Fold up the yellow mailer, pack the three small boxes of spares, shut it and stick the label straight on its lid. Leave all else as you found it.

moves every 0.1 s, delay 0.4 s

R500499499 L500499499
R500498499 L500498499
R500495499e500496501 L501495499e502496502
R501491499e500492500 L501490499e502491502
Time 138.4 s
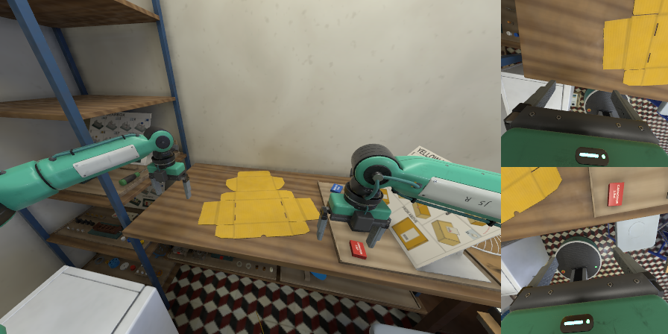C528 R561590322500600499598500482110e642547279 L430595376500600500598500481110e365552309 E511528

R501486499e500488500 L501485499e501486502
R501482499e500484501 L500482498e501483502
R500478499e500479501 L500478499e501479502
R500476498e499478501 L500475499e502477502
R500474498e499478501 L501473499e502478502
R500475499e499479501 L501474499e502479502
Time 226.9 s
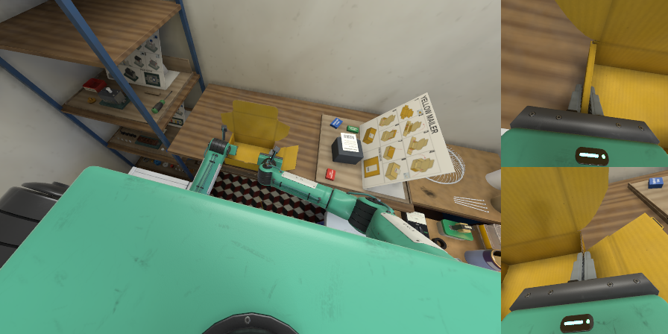C561 R531681375524549584596499473002e592629280 L473688386510582557596506474013e438651267 E515561

R500501497 L502510499501498499510
R498492489 L502506499502499499500
R495479479 L502503500503499501503
R494468471e513499493
R494466467500500502500e515498493 L502503500503499500500
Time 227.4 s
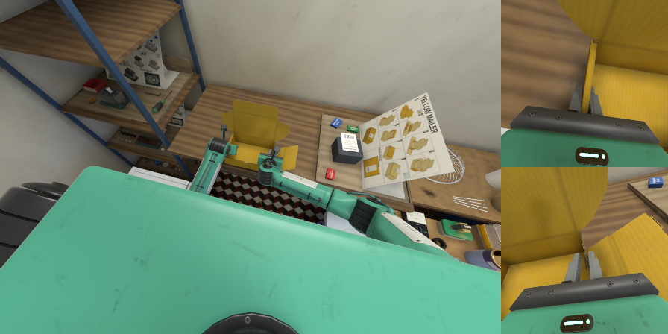C561 R532681375523549584596500473018e592629280 L474688386511583555597504475010e438651268 E515561

R501478467499499508500e523498486
R507492468497497513500
R512502472496496516500
R513507476496495517500
R513510477496495517500
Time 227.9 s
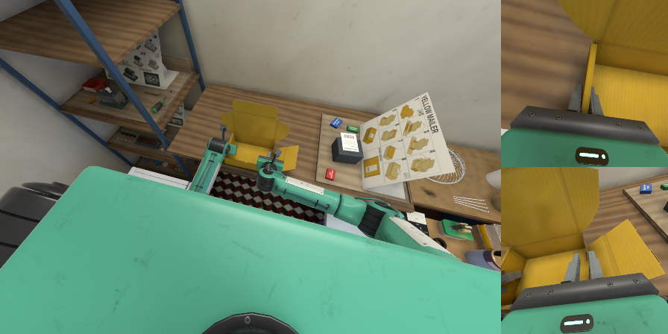C561 R528668361521550584597503474018e598629276 L474688386512582555597503475013e438651267 E515561

R513509478496496517497
R514509479496496517500e532488474
R515509481496495517500
R516509484496495517500
R517510486496495517500
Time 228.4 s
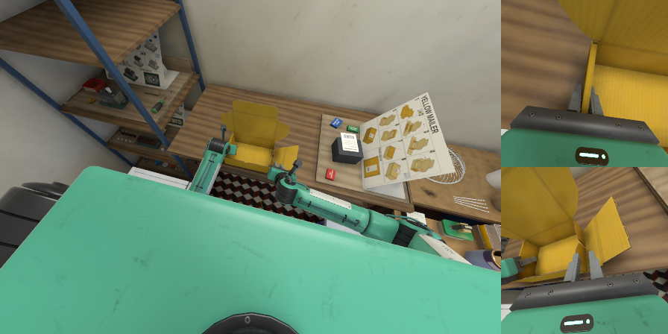C561 R534670347498559581593530480018e614627262 L474688386511582556597504475013e437651267 E515561

R519509488496495516500
R522509490496495516500
R522509493496495517500
R521509493496496516497
R517507494496496514500
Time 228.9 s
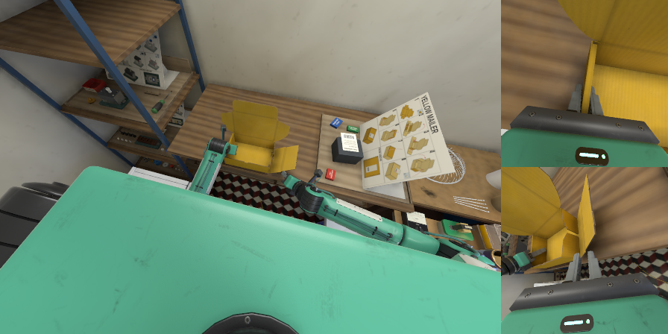C561 R543675338473560575581557484015e630620248 L473688386511582556597504475013e437651267 E515561

R513505495497497510500
R507502498499499505500
hold
hold
hold
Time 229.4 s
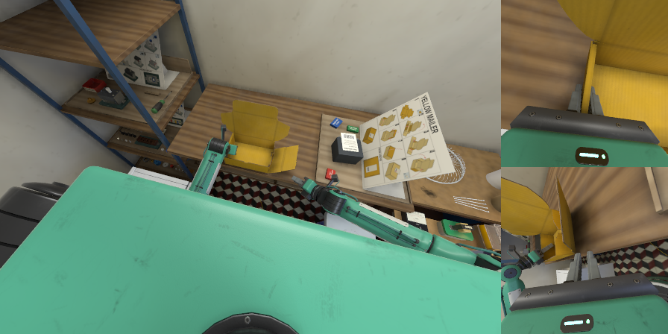C561 R554679335451554568563576484012e640612238 L473688386511582556597504475013e437651267 E515561

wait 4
R499500500
R499501500
hold
hold
R499499500
R499499502
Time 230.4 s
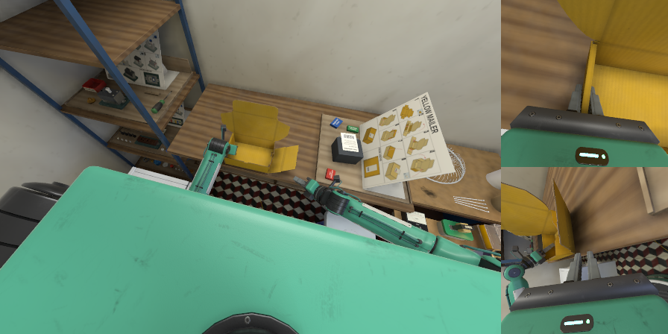C561 R555680334449553568561578484012e641611237 L473688386511582556597504475013e437651267 E515561

R501499513
R503499525
R505498534
R507498538
R508498539
R506497538
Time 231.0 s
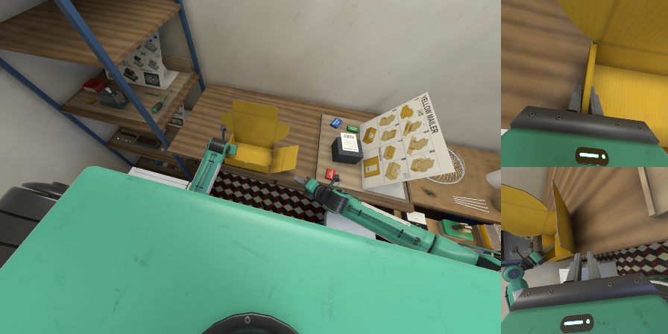C561 R555680337449553568561578484012e640611240 L473688386511582556597504475013e437651267 E515561

R500489532
R493481525e498479533
R483474516e499479529
R475471510500500499500e497486522
R469473507e493492520
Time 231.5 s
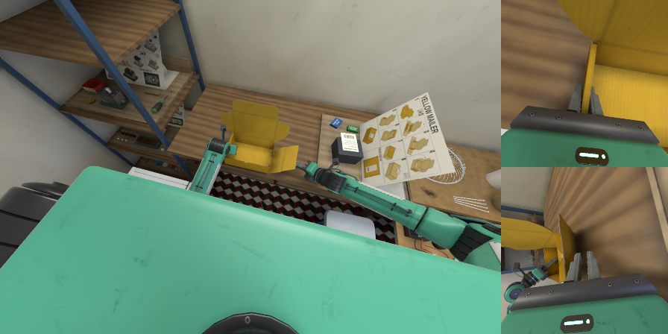C561 R559679357449553568560578484012e638606257 L473688385511582556597504475013e437651267 E515561

R466477507e489495522
R464482508499500499500e485500522
R464488508499500499517e482504521
R469495507500499499500
R477501505500500499540
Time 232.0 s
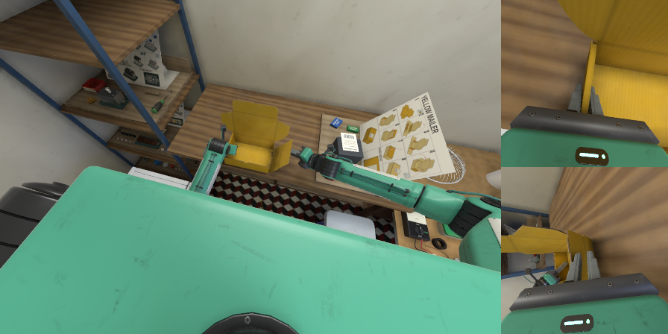C561 R550667366450553568561578484012e637598270 L473688385511582556597504475013e437651267 E515561

R482508503500500498526
R485513503499500496526
R487519502498500493500
R488519502498500490505
R489523502497500487500e479494524
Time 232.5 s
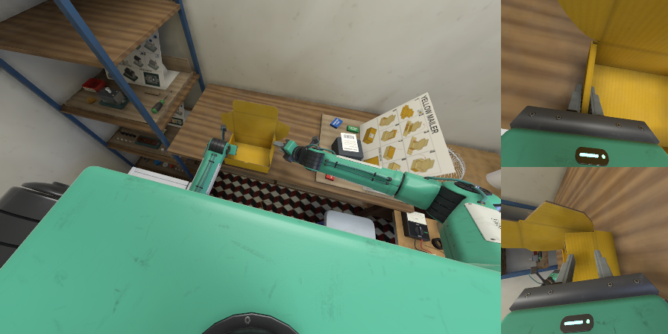C561 R533662370451555567563576484050e628600280 L474688385511582556597504475013e438651266 E515561

R491523502496500484493
R494521501495500481500
R497518499495500481488
R499515499496500481500
R498513499497500481488e474493521
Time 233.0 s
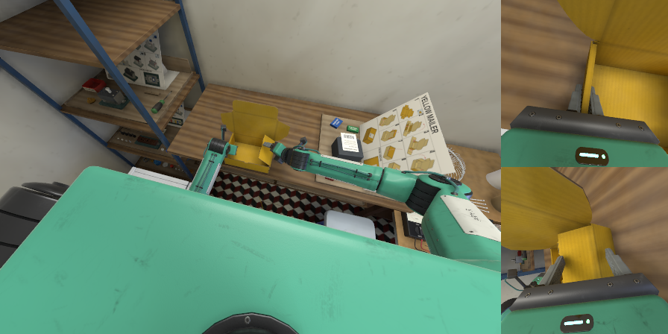C561 R526672372459564565573566481080e619602288 L473688385511582556597504475013e437651267 E515561

R501512500497501482500e474493519
R500511499497501483490e473495517
R503511498497500482487
R504509498497500483490
R507506497497500486490
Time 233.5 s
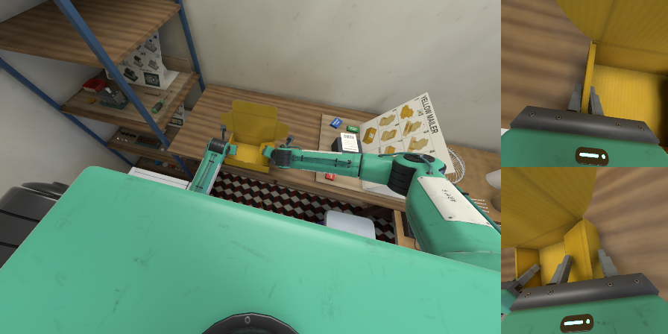C561 R526681372486579560591534477050e606597301 L473688386511582556597504475013e437651267 E515561

R509503497497500490490
R507500498499500495485
R506498499500501499490
R505498499500501500490
R503497500500500500491 L501504499
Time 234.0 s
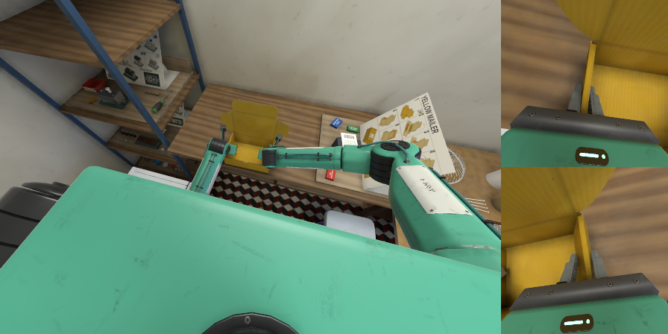C561 R529685371513582556597502475028e595594308 L474688385511582556597504475013e438651267 E515561

R502497500500500500491
hold
R499499500500500499497
R499498500500500500495
Re499497502
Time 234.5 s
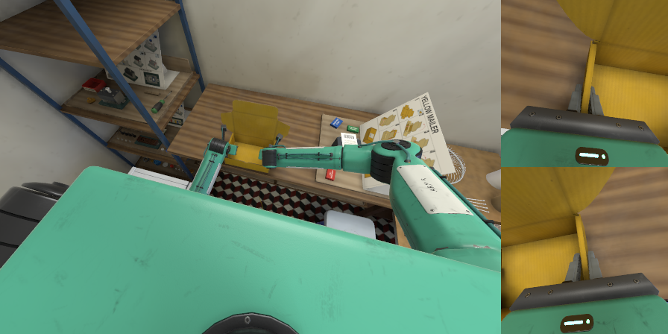C561 R530684370514582556597501475013e596594307 L474688385511582556597504475013e438651266 E515561

hold
hold
R499499499
hold
hold
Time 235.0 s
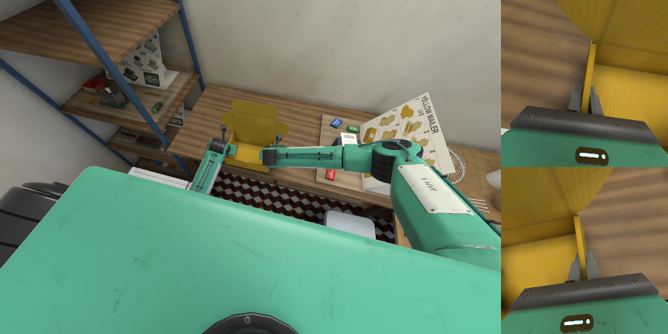C561 R531684370515582556597500475009e595593308 L473688385511582556597504475013e438651266 E515561

R499499499500500501507
R499500499
R500505499499500498500
R500510499499499495500
R501515499499499495507
R501519499498500495507
R501520499498500496500
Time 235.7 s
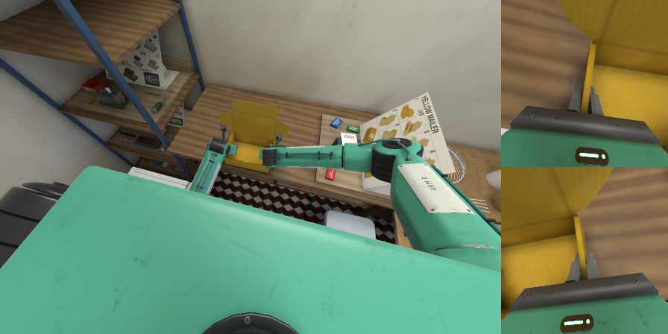C561 R530684370515582556597499475009e595593308 L473688385511582556597504475013e438651266 E515561

R500518499499500497507
R500518499e488507500
R500519499
hold
R501518500
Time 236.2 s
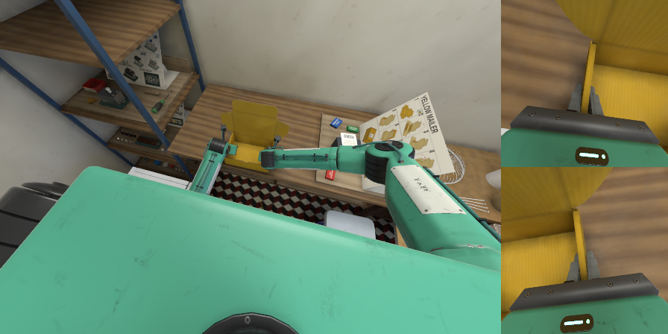C561 R531688371517582555597495477011e592595308 L473688386511582556597504475013e438651267 E515561

hold
hold
R500503500503501498510 L501490496501500500509
R499490498504501500500 L501476492
R497473490505501500500e510488502 L499462484
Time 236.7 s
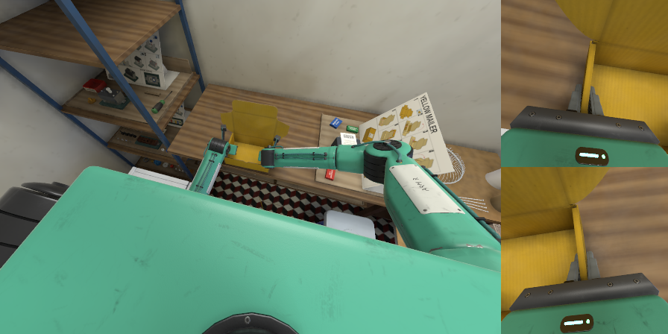C561 R530689371516584552597495477011e592595309 L473688387511582556597504475013e438651268 E515561

R496460479504500500503e514481503 L496456475
R499458471e517481501 L496453476
R504463469e519484498 L497455484
R516472469502500500500e526487493 L499461493
R527480468e533488488 L501470499500500500503
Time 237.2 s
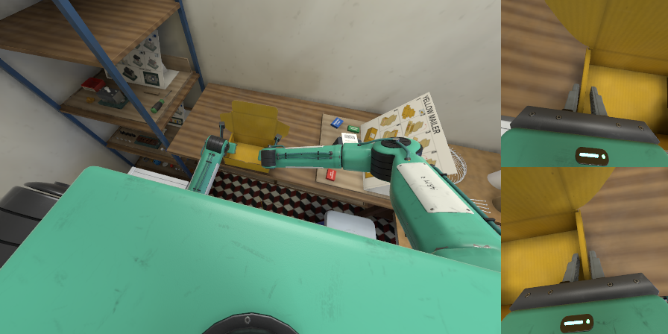C561 R529682366515583554597497477024e595592307 L473677379511582556597504475022e437651263 E515561

R533483466502501500500e536489484 L501483500
R534482466503501500500e537489481
R533484465502500500500e536489479
R532484466502500500500e535489477
R533483467502500500500e534489474
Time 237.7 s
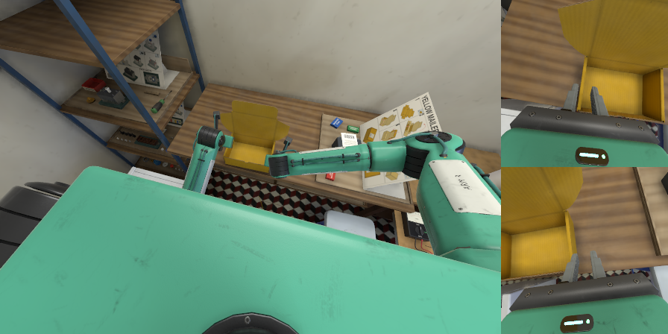C561 R537666350515581557597498477023e608584305 L472657375511582557597504475025e437651263 E515561

R532484467502500500500e534489472
R532484467502500500500e533488470
R530484468502500500500e532488468
R525487473e525489472
R519490479501501500500e518492478
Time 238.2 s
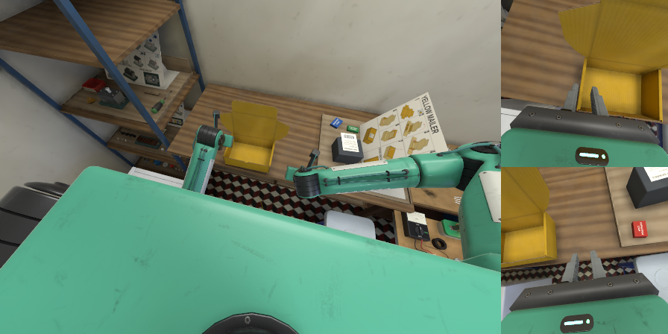C561 R554657332515579560597500477023e628578293 L472657375511582557597504475025e437651264 E515561

R510495489
R502498497
hold
hold
hold
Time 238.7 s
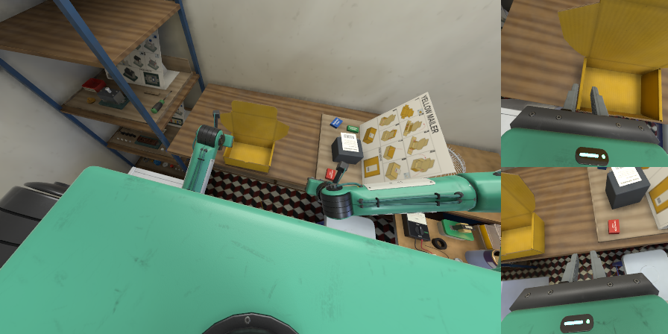C561 R567649318514577562597501476023e643572278 L472656375511582557597504475025e436651264 E515561

hold
R500499498 L499499499
hold
hold
hold
B504498505
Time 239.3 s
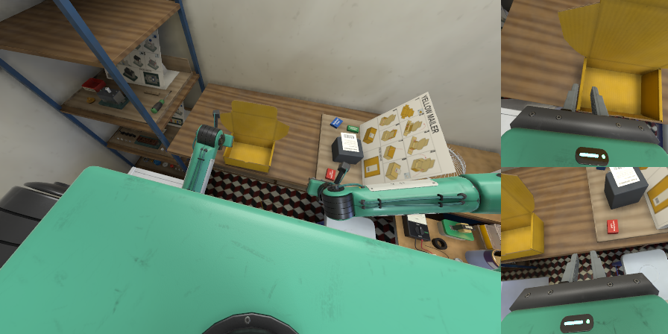C561 R567649318515577562597501476023e643571277 L472656375511582557597504475025e437651264 E515561

B514493518
B529487536
R502502503 L501502503 B541482551
L501502504499500500500 B548480559
B547480558
B540482550
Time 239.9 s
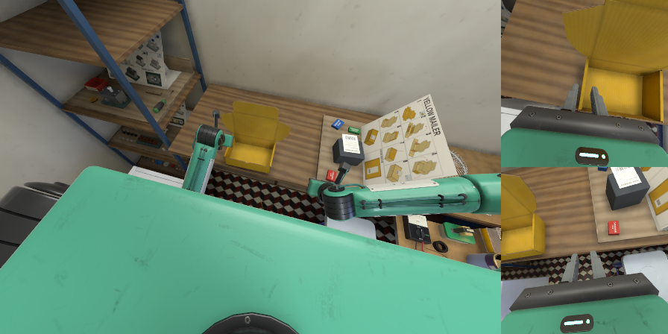C561 R568649319515577562597500476023e645571279 L472656376511581557597504475025e438651266 E515561

L497498495 B528487536
B514494519
hold
hold
hold
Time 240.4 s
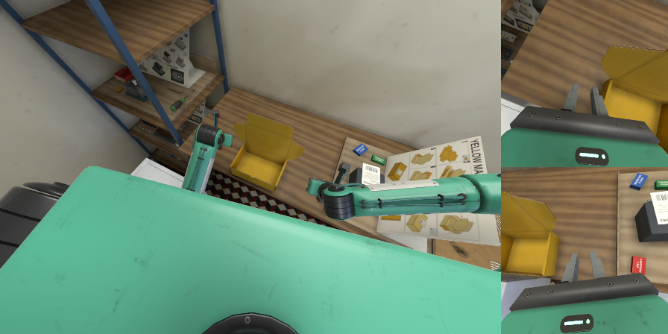C561 R567650317514577562597501476023e642571275 L471657374511582556597504475025e435651263 E515561

hold
hold
hold
hold
hold
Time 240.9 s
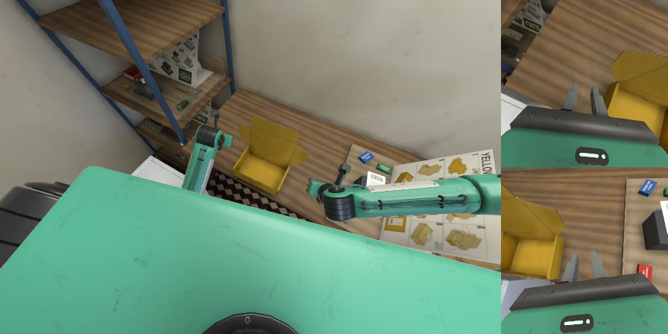C561 R568649318515577562597501476023e644572278 L472656375511582557597504475025e437651265 E515561

hold
E499500
E486502
E458507
E426512
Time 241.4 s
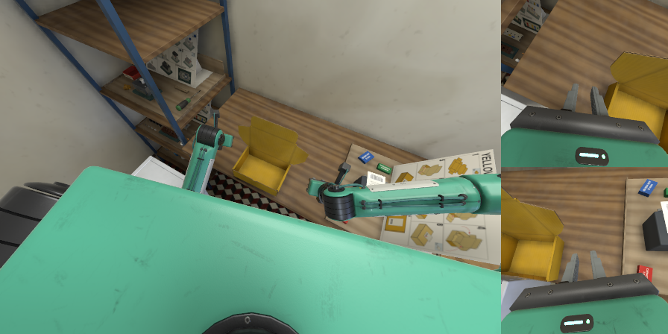C561 R567649318515577562597501476023e644571277 L472656375511582556597504475025e437651264 E515561

E401515
E396516
E411514
E443509
hold
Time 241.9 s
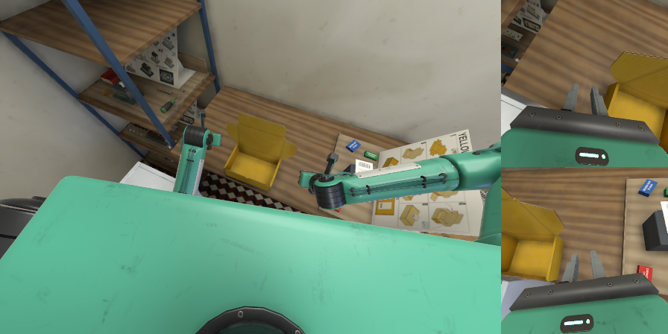C562 R555649327506577564600501490023e636571297 L452656370503582557599504489025e433650256 E507563

hold
hold
hold
hold
hold
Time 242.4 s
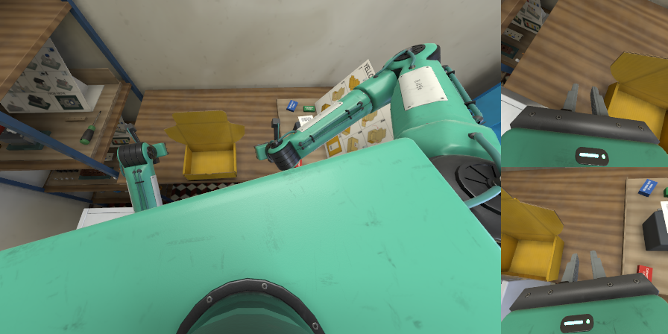C566 R514648343479577560595501531023e600570348 L402655340480582554595504530025e431650228 E483566

R512502498497503499505 L495485499498503499500
R525505498493506499511 L489471498496506498505
R535508497490508499500e533489485 L485460498495507497500
R541510496489509498506 L484455498494508497508
R542512495488510498500e541496474 L483452497493509497500
R542514494487510498507e541499470 L483454497493509497500
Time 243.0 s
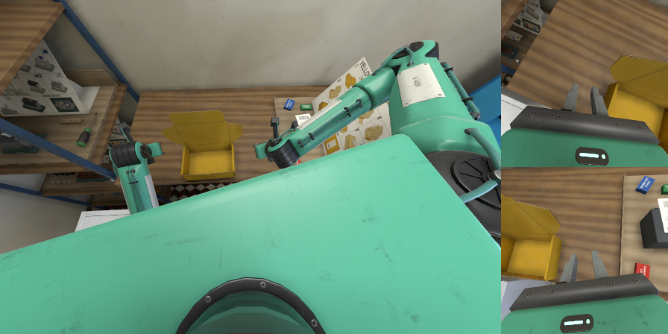C566 R516649342481579558595501530035e601570349 L400651339481583552596504529025e430649229 E482566

R541517493487510498500e534495474 L485461498494508498500
R540518493488510498506e527493477 L488470498496506498500
R539519493488510497500e523494479 L494483498
R537518492488510498503e519492482
R531514493490508498500e515494485 L500499499500500500500
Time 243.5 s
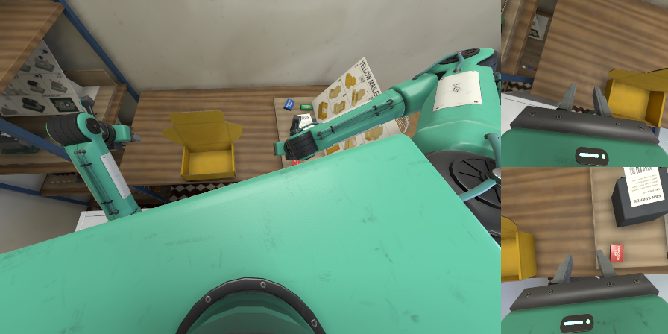C566 R537656340492591542599503512047e621567336 L391628338493589545599501513034e413643246 E482566

R523510495493506499500e512499486 L499499499
R512505496496503499500e507502491
R503501498e501502498
Re498500502
hold
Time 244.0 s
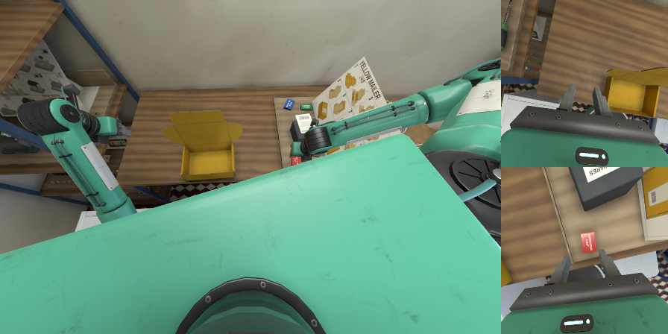C566 R556665337501597523600501494056e633563325 L389622338496591542600500509034e408640253 E482566

hold
R499511502
R498522505
R498527506
R498527506
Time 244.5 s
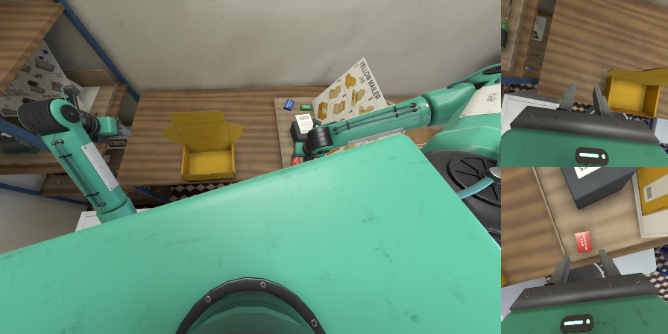C566 R558666336502598521600500493056e635563323 L389622338496591542600500509034e408640253 E482566

R498524504
R499520503e490508509
R500518502
R500516503
R499509501
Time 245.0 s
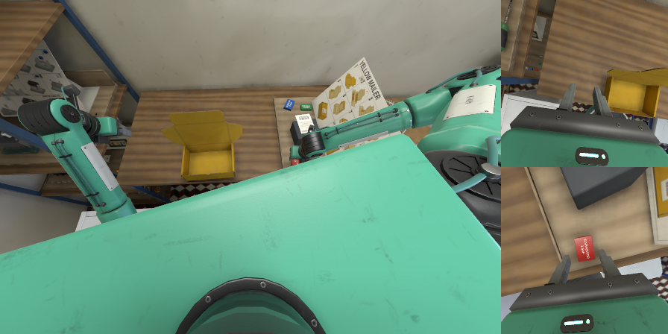C566 R558679339502598521600500493056e631569326 L389622338496591542600500509034e408640253 E482566

R500502500
hold
R500499499500500500497
hold
R500499499500500500497
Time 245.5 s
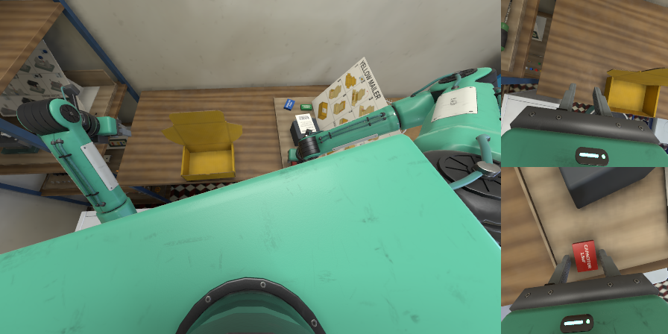C566 R558686341502598521600500493056e627573329 L389622338496591542600500509034e408640253 E482566

hold
R500499499500500500497
hold
R499499499500500500497
hold
R500499499500500500497
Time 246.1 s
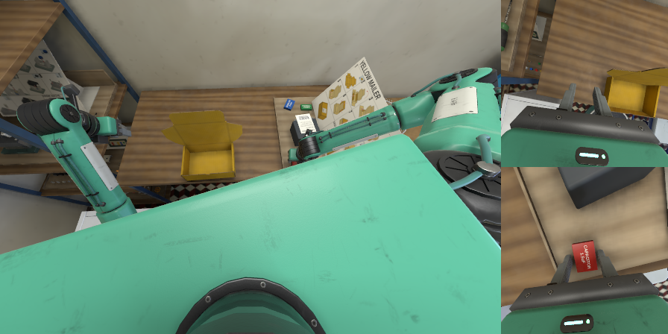C566 R558686341502598521600500493050e627573329 L389622338496591542600500509034e408640253 E482566

R500499499
R500499499501500500497
hold
R500499499500500500497
hold
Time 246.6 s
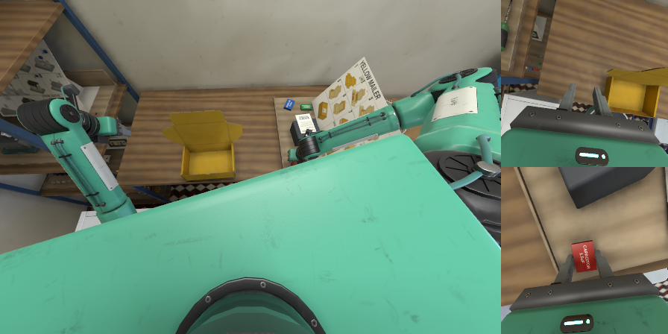C566 R558686341502598520600500493041e627573329 L389622338496591542600500509034e408640253 E482566

R500498499
R500489498
R499480498
R499473497
R500470497e509484495
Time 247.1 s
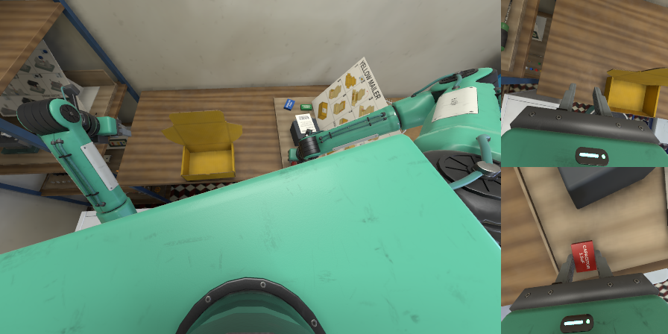C566 R558686341502598521600500493039e627573329 L389622338496591542600500509034e408640253 E482566

R501473498
R500480498
R499489498 L500500499
hold
hold
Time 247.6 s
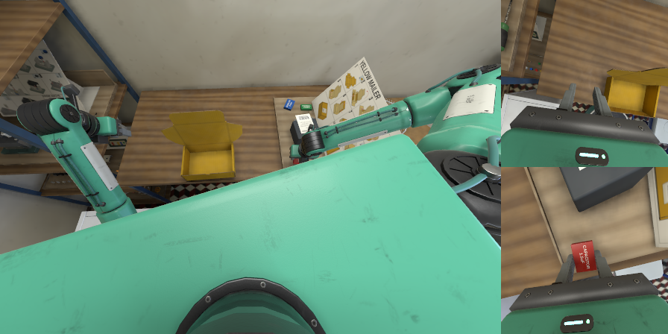C566 R558676340501598521600500493039e631568327 L389622338496591542600500509034e408640253 E482566

hold
R484496498500498500500
R467492497500496500500
R454489497500494500500e465508531
R449488496500494500500e459507534
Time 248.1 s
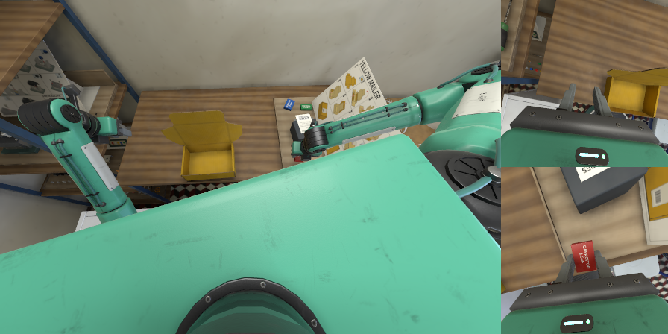C566 R557671340501598521600500493039e633565325 L389622338496591542600500509034e408640253 E482566

R446488495500494500500e455508533
R446488495500493500500e454508530
R446487495501493500500e451507528
R447488495501493500500e450505525
R447488495500493501500e449503521
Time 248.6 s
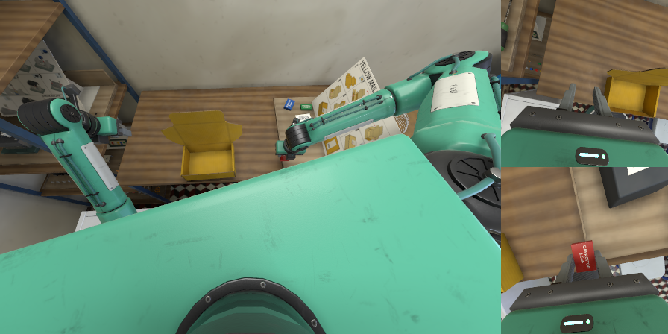C566 R537666339500598520600500502039e620568337 L389622338496591542600500509034e408640253 E482566

R446489495500493501500
R445492495500493500500
R446496495500494500500e446505512
R447499495500494501500e447504508
R446501495500493501500
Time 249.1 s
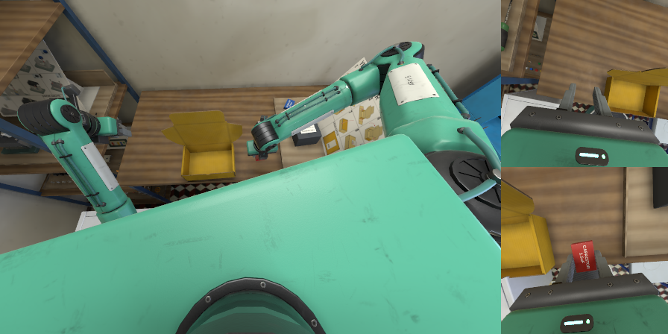C566 R509661337497598521599500515039e594571351 L389622338496591542600500509034e408640253 E482566

R446503495500493500500
R447504495500493500500e449508498
R446503495500493501500e450505496
R446503496500493501500e451505493
R448504496500493500500e453506490
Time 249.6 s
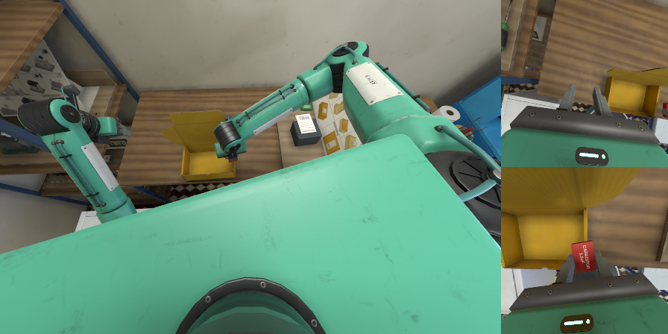C566 R479660336495598520596500527039e565575356 L389622338496591542600500509034e408640253 E482566

R450506496501494500500e455508487
R461515497500495501500e465512486
R473527499500497501500
R488535502
R497537502
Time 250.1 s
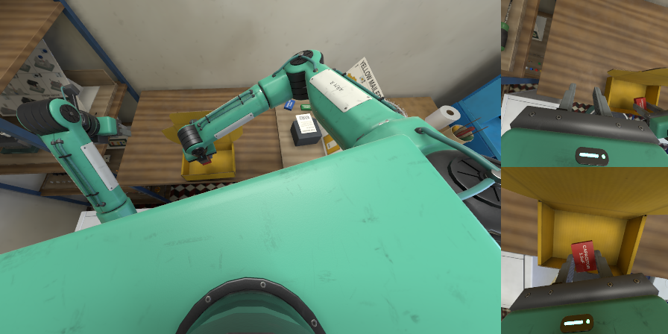C566 R450663334493598519592499539039e538578354 L389622338496591542600500509034e408640253 E482566

R501532502
R501524501e496512493
R501520500e497508495
R501518500500499500512
R501511500
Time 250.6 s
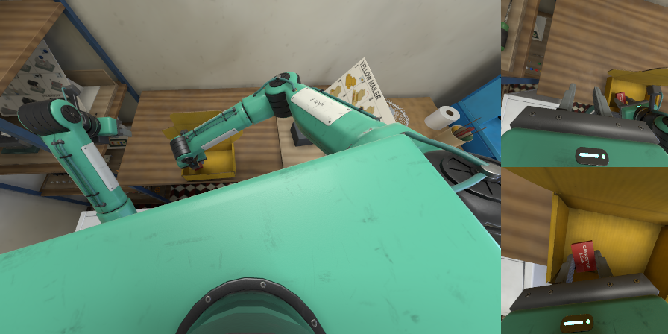C566 R440679335492598519591500542039e526588346 L389622338496591542600500509034e409640253 E482566

hold
hold
hold
hold
hold
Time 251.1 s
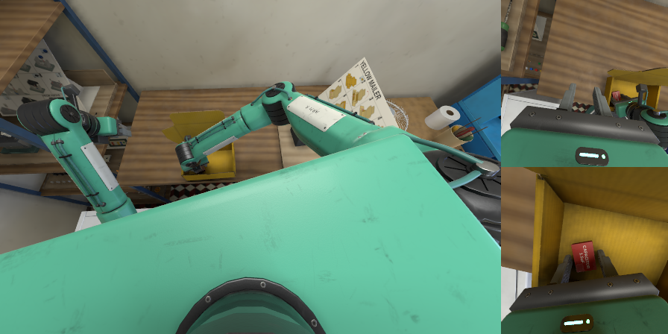C566 R440688335492598519590500543051e525593343 L389622338497591542600500509034e409640253 E482566

hold
R502498500
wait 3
R502483499
R502466498
R503454497e506475513
R507451496500501500500e507472514
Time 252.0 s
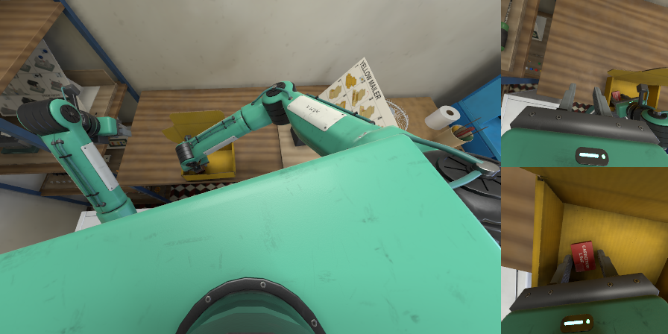C566 R440688335491598519590500543051e525593343 L389622338497591542600500509034e408640253 E482566

R518455500500506500500e517476515
R533464504500510500500e529481516
R545474508500513500500e538485515
R552481511500516500500e545488513
R553485511500517500500e546493509
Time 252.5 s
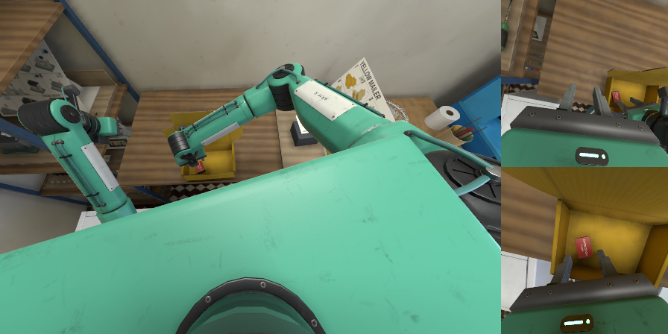C566 R442668334491598519591500542051e528583349 L389622338497591542600500509034e409640253 E482566

R553486511500517500500e547492507
R553486511500517499500e547491505
R553486511500516499500e548491502
R553485511500516500500e550490499
R552486511500517500500e550488497
